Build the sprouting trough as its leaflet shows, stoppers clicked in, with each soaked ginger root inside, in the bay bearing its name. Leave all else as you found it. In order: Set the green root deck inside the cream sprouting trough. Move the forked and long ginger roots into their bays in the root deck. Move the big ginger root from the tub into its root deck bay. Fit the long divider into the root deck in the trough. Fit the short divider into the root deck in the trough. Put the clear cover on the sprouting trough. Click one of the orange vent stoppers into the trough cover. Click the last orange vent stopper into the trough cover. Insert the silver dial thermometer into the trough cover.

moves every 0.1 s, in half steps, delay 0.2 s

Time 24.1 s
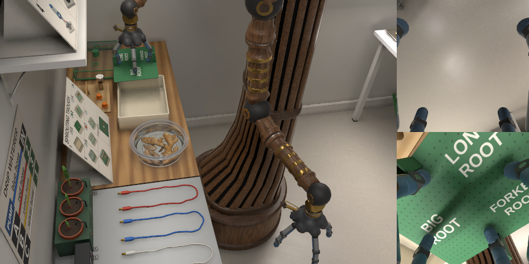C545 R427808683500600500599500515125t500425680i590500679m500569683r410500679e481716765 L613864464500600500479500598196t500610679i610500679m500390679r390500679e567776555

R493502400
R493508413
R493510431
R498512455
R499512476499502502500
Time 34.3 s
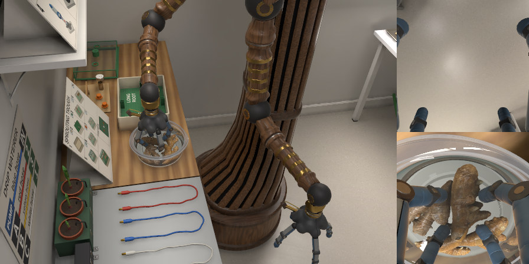C545 R461838570503600501589497545068t500456678i544500679m500543679r456501679e457744670 L613864463500600500479500598196t500610679i610500679m500390679r390500679e567776555

Ri494500500
Rt500499500i499500500m500495500
Rm500495500
Rm500495500
Rm500495500
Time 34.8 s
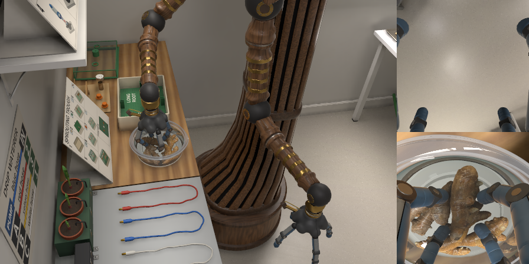C545 R461838570503600501589497545061t500457679i541501679m500538679r455501679e457744671 L613864463500600500479500598196t500610679i610500679m500390679r390500679e567776555

Rm500495500
Rm500495500
Rm500495500
Rm500495500
Rm500495500
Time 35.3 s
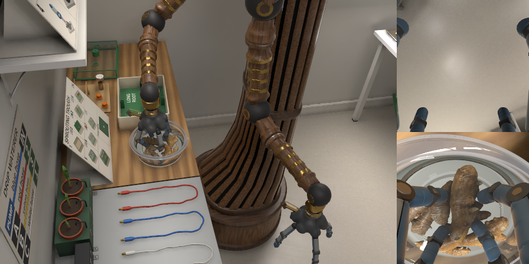C545 R461838570503600501589497545054t500456679i541501679m500530679r455500679e457744671 L613864463500600500479500598196t500610679i610500679m500390679r390500679e567776555

Rm500495500
Rt500501500i497500499m500498499r503500499
Rt500505499i492500498m500494497r508500498
Rt500508498i488500496m500490495r512500496
Rt500505499i493500498m500494497r508500498
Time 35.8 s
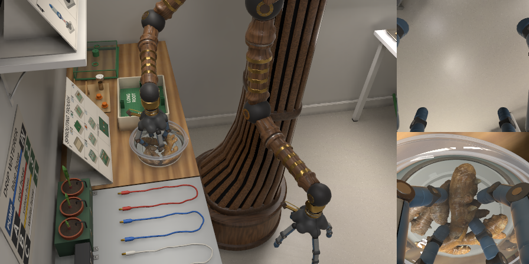C545 R461838570503600501589497545050t500456679i540500679m500526679r456500679e457744670 L613864463500600500479500598196t500610679i610500679m500390679r390500679e567776555

Rt500505498m499496498
Rt500505498i498500499m499495498r507498498
R500502503t500506498i497500499m499494498r509498497
hold
Rt500508498i496500499m499492497r511498497
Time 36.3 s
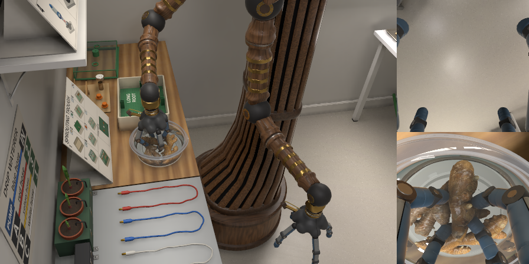C545 R461838570503600501589497545043t500459678i530500676m501521677r460502678e457744671 L613864463500600500479500598196t500610679i610500679m500390679r390500679e567776555

hold
R500500503
R500490503t500508497i496500498m499492496r511498496
R500478503
R500464503
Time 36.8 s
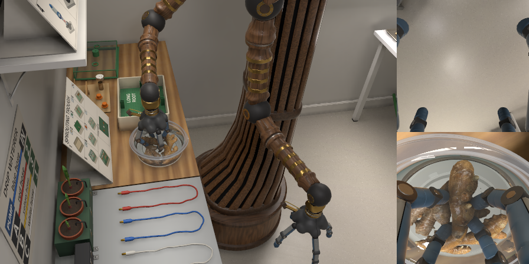C545 R461838570503600501589497545042t500459679i529500676m501521677r460502678e457744671 L613865463500600500479500598196t500610679i610500679m500390679r390500679e567776555

R502456504
R502458501
R502464501
R502474501
R500484503
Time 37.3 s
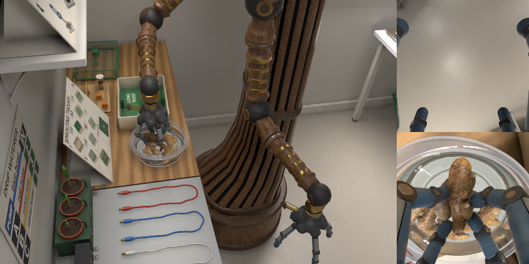C545 R461828570503600501589497545041t500459679i528500675m502519676r461502678e454741672 L613864463500600500479500598196t500610679i610500679m500390679r390500679e567776555

R500488503
R500488503
R502488501
R502490501
R502490501
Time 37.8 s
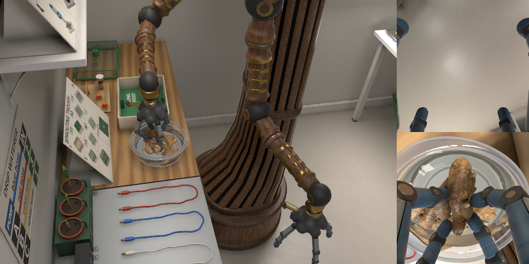C545 R461824570503600502589497545040t500459679i528500675m502519676r461502678e454740672 L613864463500600500479500598196t500610679i610500679m500390679r390500679e567776555

R500488503
R500488503
R503490502
R503490502
R502490501
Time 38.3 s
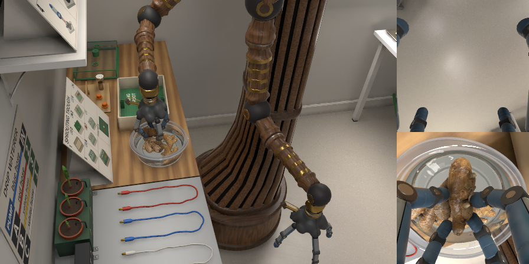C545 R461822570503600502589497545040t500459679i528500675m502519676r461502678e453739672 L613864463500600500479500598196t500610679i610500679m500390679r390500679e567776555

R500492503
hold
hold
hold
hold
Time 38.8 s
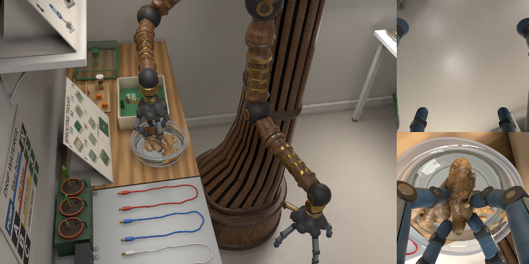C545 R461820570503600502589497545040t500459679i528500675m502519676r461502678e452739673 L613864463500600500479500598196t500610679i610500679m500390679r390500679e567776555

hold
hold
R502494501
R501480506499504502500
R496464515499510502500
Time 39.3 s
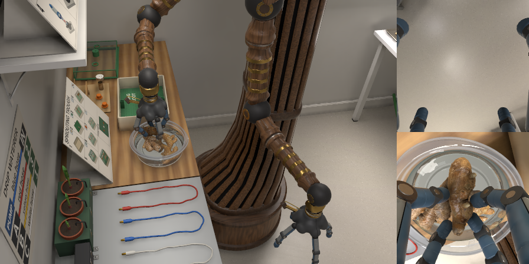C545 R461820570503600502589497545040t500459679i528500675m502519676r461502678e452739672 L613864463500600500479500598196t500610679i610500679m500390679r390500679e567776555

R487452538499518502500
R479446562499524502500
R471456582499528502500
R465470595500528503500
R465482599500528503500
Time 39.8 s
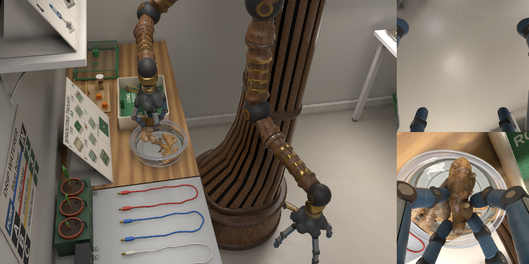C545 R458811577502600500594498533040t500459679i528500675m502519676r461502678e452739682 L613865463500600500479500598196t500610679i610500679m500390679r390500679e567776555

R463488601500530503500
R463496601503530502500
R463502601503528502500
R463506601502528504500
R463508601502530504500
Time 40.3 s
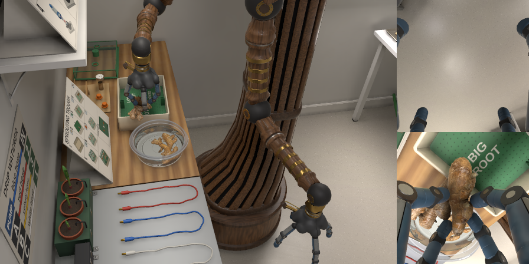C545 R448806604499600499600501506040t500459678i528500675m502519676r461502678e457740708 L613864463500600500479500598196t500610679i610500679m500390679r390500679e568776555

R463510601502530501500
R463514598503528502500
R464518597503528502500
R465520592502528504500
R471520579502524504500
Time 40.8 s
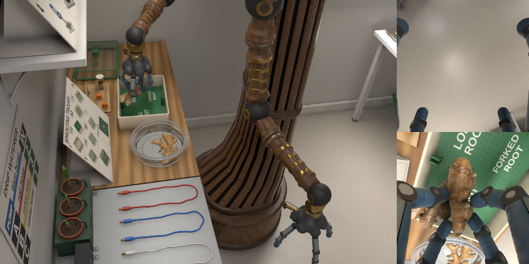C545 R437809634496600501597505475040t500460678i528500675m502519676r461502678e471739734 L613864463500600500479500598196t500610679i610500679m500390679r390500679e568776555

R479520562503518502500
R488520541502512501500
R493516522502508501500
R498508509502504501500
hold
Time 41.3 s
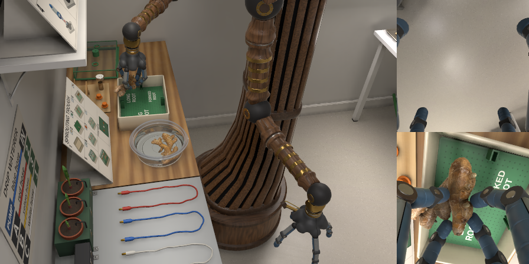C545 R430816651494600503591506458040t500460678i528500675m502519676r461502678e478739743 L613864464500600500479500598196t500610679i610500679m500390679r390500679e568776555

hold
hold
hold
hold
hold
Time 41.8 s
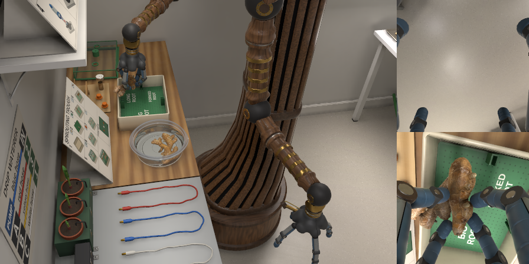C545 R430816652494600504590507457040t500460678i528500675m502519676r461502678e478739743 L613864463500600500479500598196t500610679i610500679m500390679r390500679e567776555

R507496498500510500500
R514494496500520500500
R518494494499528502500
R521494493499534502500
R522492495500534500500
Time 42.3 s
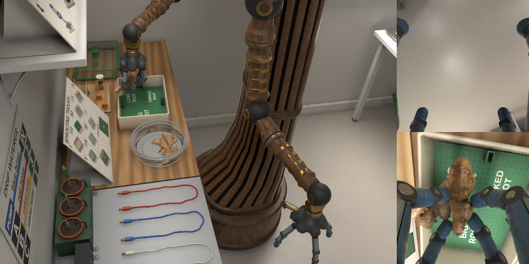C545 R432816651495600504585507448040t500460678i528500675m502519676r461502678e481742741 L613864463500600500479500598196t500610679i610500679m500390679r390500679e567776555

R522492492500534500500
R519494492502536501500e527532476
R518496494502534501500e528532474
R511496496500534500500
R504496498500534500500
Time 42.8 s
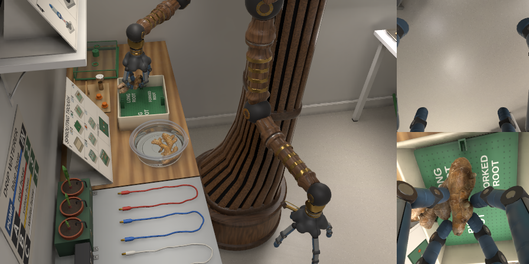C545 R437815649496600506563507423040t500460678i528500675m502519676r461502678e489750736 L613864463500600500479500598196t500610679i610500679m500390679r390500679e567776555

R502498501500534500500
R502498501500534500500
R502498501502534501500
R502500501502534501500
R500500500500534500500
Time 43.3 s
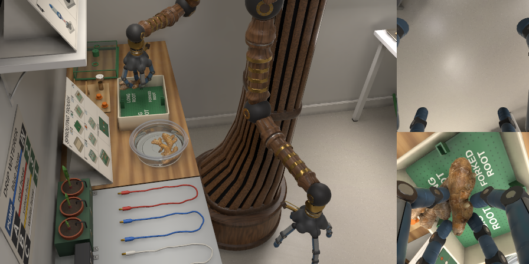C545 R438814648498600506534506406040t500460678i528500675m502519676r461502678e495757731 L613864463500600500479500598196t500610679i610500679m500390679r390500679e567776555

R499498502500534500500e507510485
R502498501502534501500e494500498
R502498501502534501500e486492504
R502498501500534500500e485490506
R499498502500534500500e487490507
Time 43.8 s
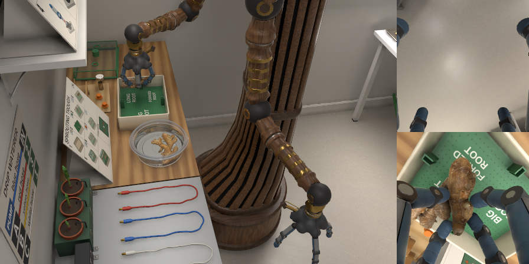C545 R437814648500600507505507400040t500460678i528500675m502519676r461502678e496759728 L613864463500600500479500598196t500610679i610500679m500390679r390500679e567776555

R500498500499534502500e487492507
R502496501499534502500e488492508
R500496503500534500500e487490507
R499498502498534499500e485488506
R500500500498534499500e487490507
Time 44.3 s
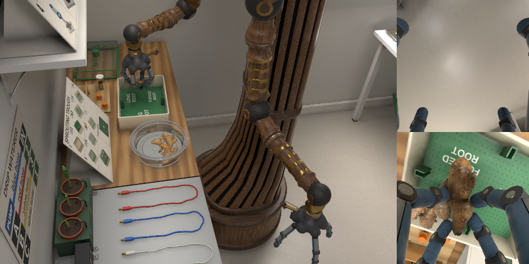C545 R437814648502600506469507405040t500460678i528500675m502519676r461502678e492756730 L613864463500600500479500598196t500610679i610500679m500390679r390500679e567776555

R502498501500534500500e487490507
R500498503500536500500e488488508
R500498503500534500500e488488508
R502498501500534500500e489492507
R500498503500534500500
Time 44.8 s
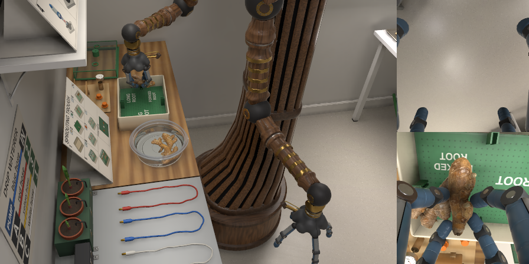C545 R437814648505600505439507421040t500460678i528500675m502519676r461502678e489753732 L613864463500600500479500598196t500610679i610500679m500390679r390500679e568776555

R500498503500534500500e512512492
R502498501500534500500e505504497
R502498501500534500500e498496503
R499498502500534500500
R496498505500534500500e512510492
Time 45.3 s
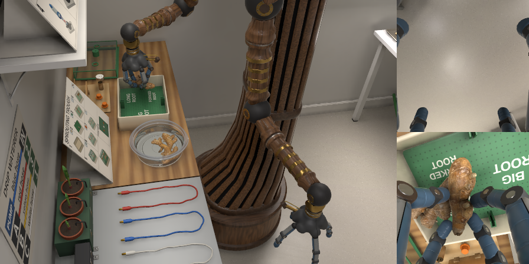C545 R437814648506600503418507443040t500460678i528500675m502519676r461502678e491754732 L613864463500600500479500598196t500610679i610500679m500390679r390500679e567776555

R495498506500534500500e504502501
R491498511500534500500e495494509
R490500513500536500500e502500504
R490500513500536500500
R491500511500534500500
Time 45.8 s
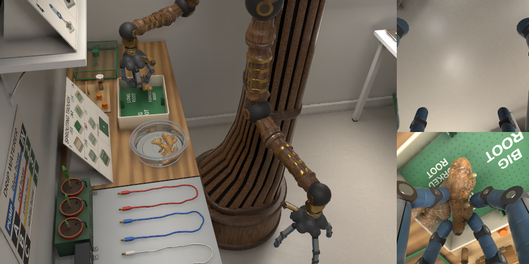C545 R435814650507600501403507476040t500460678i528500675m502519676r461502678e492755732 L613864463500600500479500598196t500610679i610500679m500390679r390500679e567776555

R491500511502534501500i496500499m498492497r511499496
R491500511502534501500
R490498513500534500500
R490500510500534500500
R488500511500534500500t500503500i497500499r507500498
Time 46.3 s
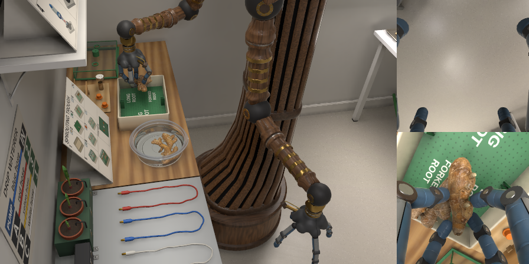C545 R432815652507600499401507510035t500463677i528500676m502518676r464499677e498760728 L613864463500600500479500598196t500610679i610500679m500390679r390500679e567776555

R491502511500534500500t500503500i498500499m500497499
R492502514502534501500t500494503i508500504m500509505r492500504
R497500508502522501500t500499503i504500505m500505506r496500504e509504495
Ri503500504r498500503e502498501
Rt500504500i497500501m500497501r503500501
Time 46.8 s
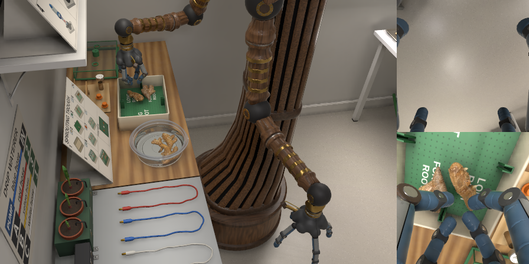C545 R429815655506600497409507541031t500465678i528500676m500516676r468500677e503763724 L613864463500600500479500598196t500610679i610500679m500390679r390500679e567776555

R502498501500500500500t500505500i495500500m500494500r504500500
Rt500505500i495500500m500494500r505500500
Rt500505500i495500500m500494500r505500500
R502500501t500505500i494500500m500494499r505500500
Rt500505500i494500500m500494499r505500500
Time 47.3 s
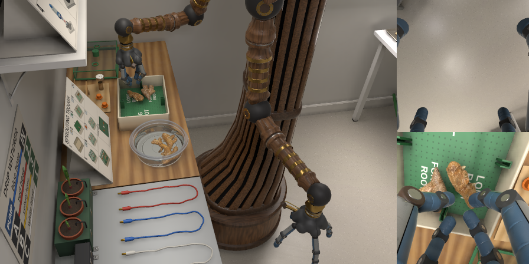C545 R429815655506600497410507542023t500471679i525500679m500513680r471500679e503763724 L613864463500600500479500598196t500610679i610500679m500390679r390500679e568776555

Rt500505500i494500500r505500500
Rt500505500i494500500r505500500
Rt500505500i494500499r505500500
Rt500505500i493500499r505500500
Rt500505500i493500499r506500500
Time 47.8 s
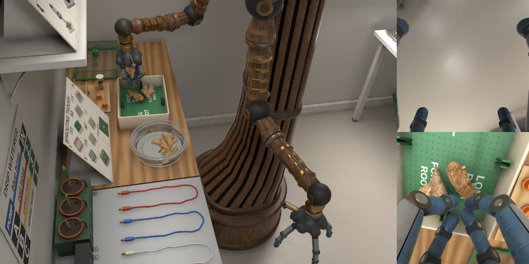C545 R429815655506600497410507542008t500479679i517500680m500506679r478500679e503763724 L613864463500600500479500598196t500610679i610500679m500390679r390500679e568776555

Rt500505500i493500499r506500500
Rt500505500i492500499r506500499
Rt500505500r508500499
Rt500503500i498501500m501499500r503500500
Rt500507499i497501499m501502501r499501502
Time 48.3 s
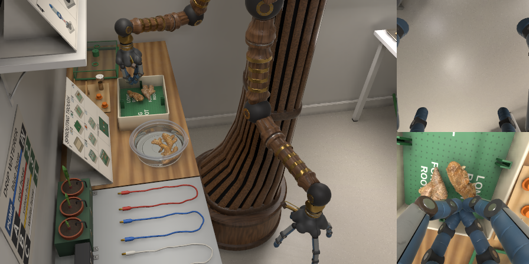C545 R429815655506600497410507542001t500487679i513499682m499507679r484500680e503763724 L613864463500600500479500598196t500610679i610500679m500390679r390500679e568776555

Rt500523492i503503501m501506503r496502504
Rt500533485i512504505m500513506r491503505
Rt500530484i510503504m500521508r487503506
Rt500523485i511502504m500513505r489502504
Ri509501503m500507502
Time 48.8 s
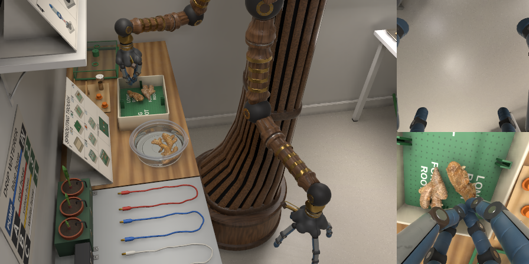C545 R429815655506600497410507542000t500511672i520504686m499522686r478502686e503763724 L613864463500600500479500598196t500610679i610500679m500390679r390500679e568776555

Rt500503498m501500500
Rt500498502i500499497m500493495r502500497
Rt500490507i496497483m501493481r505498482
Rt500480513i500496461m501498459r501497460
Rt500480512i505496452m501503451r495497451
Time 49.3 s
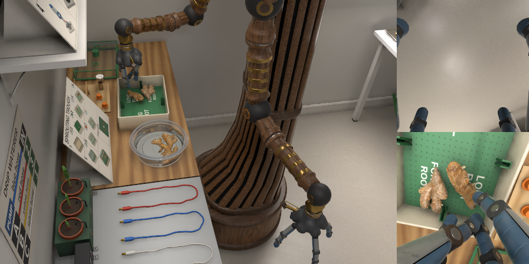C545 R429815655506600497410507542000t500523665i527505686m499529687r472503687e503763724 L613864463500600500479500598196t500610679i610500679m500390679r390500679e568776555

Rt500481512i512498467m500502458r488499467
Rt500492503m500506484r490500484
Rt500495502m500506497r494500494
Rt500497502i503500496m500503497
R503500502
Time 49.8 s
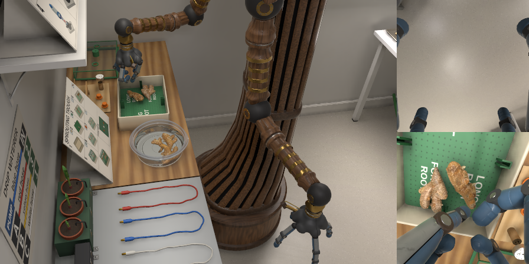C545 R429815655506600497410507542011t500502677i532500636m500533635r468500634e503763724 L613864463500600500479500598196t500610679i610500679m500390679r390500679e568776555

R513508503500508503500
R526520503503516505500
R539530503505522507500
R543536504505526507500
R532546502503518505500
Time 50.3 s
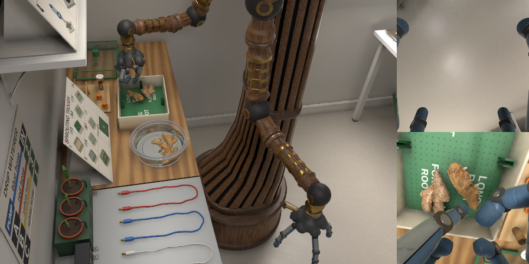C545 R432819656503600498413504549015t500500679i534500632m500535632r466500632e510765723 L613864463500600500479500598196t500610679i610500679m500390679r390500679e568776555

R516550502503508502500
R506546502
R502540501
R502530501
R503522500
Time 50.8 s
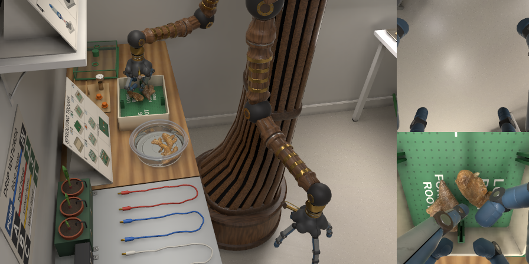C545 R437831656500600501419500559015t500500679i534500632m500535632r466500632e516767724 L613864463500600500479500598196t500610679i610500679m500390679r390500679e567776555

R502518501
R503514502
R510508503
R515502504
R518498506t500499500e503490522
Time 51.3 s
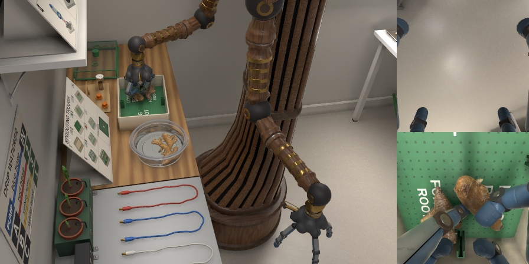C545 R438837656500600500419500559015t500500679i534500632m500535632r466500632e517767723 L613864463500600500479500598196t500610679i610500679m500390679r390500679e567776555

R519498505e496486530
R519500505e495486529
R519500505t500501500e495488526
R515498504e498492519
R512498502
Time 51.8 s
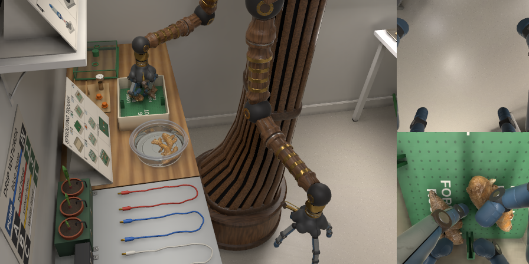C545 R442837657500600501419499559016t500499679i534500632m500535632r466500632e517764729 L613864463500600500479500598196t500610679i610500679m500390679r390500679e568776555

R510500487t500500499
R508500473t500499500
R507500462t500499500
R507500462t500501500
R508500468t500501500
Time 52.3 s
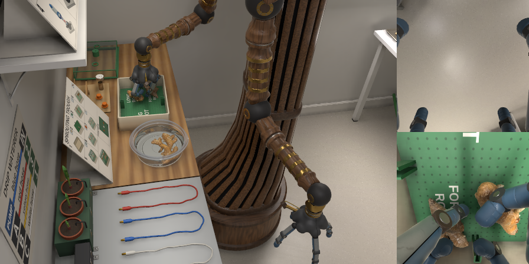C545 R445837653500600500419500559016t500499679i534500632m500535632r466500632e516765728 L613864463500600500479500598196t500610679i610500679m500390679r390500679e567776555

R506498477
R496498489
R490500497
R486500502
R486500502
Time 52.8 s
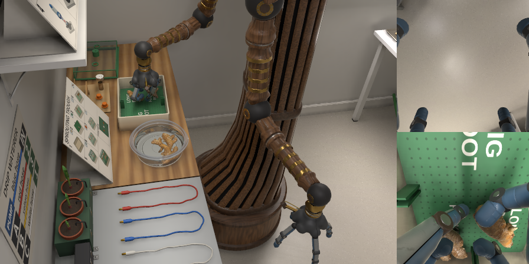C545 R445837646500600501419500559015t500500679i534500632m500535632r466500632e514766723 L613864463500600500479500598196t500610679i610500679m500390679r390500679e567776555

R486498502
R486498502
R486498502499500502500
R489500501
R493500502
